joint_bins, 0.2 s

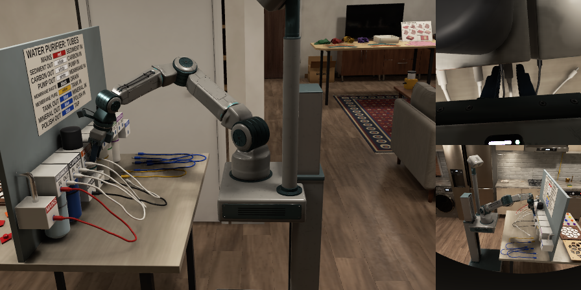R joints 41 56 82 101 -76 66 60, 634 82 198, 35 0 -94, -1 -100 0, 24. Torso joints 556. Base. Camera 22 1564 768, 10 -94 -33, -100 -9 -4

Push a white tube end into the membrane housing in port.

134 121 135 131 135 131 125 57 128 128 128 128
